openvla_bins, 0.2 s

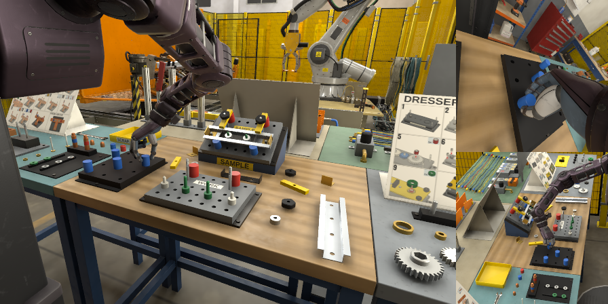R -259 16 862, -2 94 34, -93 10 -35, 21, tips 13 20 105, 20 53 106, 5 53 106, -9 33 56, -18 33 50. Base. Camera 366, 2 -94 -34

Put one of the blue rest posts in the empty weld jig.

128 128 128 128 128 128 13 128 135 126 128 124 127 128 127 127 128 128 126 128 128 128 128 128 128
